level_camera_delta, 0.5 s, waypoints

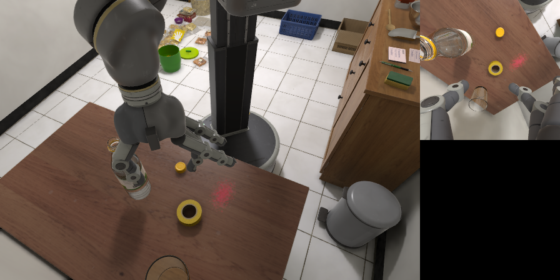R -105 420 263, 3 99 -13, 96 0 27, 85, tips 0 -58 176, 30 125 157, 0 51 178, -30 125 157. Camera 1552, -3 78 63, 100 4 0

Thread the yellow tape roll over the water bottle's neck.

R533609481501500500496t500502500i500501500m500497500r500500500
